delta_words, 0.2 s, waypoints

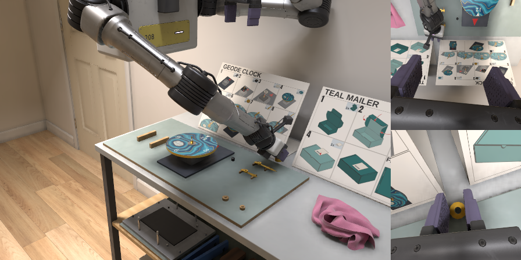R 300 618 1150, 60 69 41, 56 0 -83, 25. L 141 167 1170, -3 100 -5, -56 2 83, 94. Base. Camera 670, 0 42 91, 100 -1 0

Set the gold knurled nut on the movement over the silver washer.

R left 14 up 37 away 1 tipaway 0 close 24 L right 0
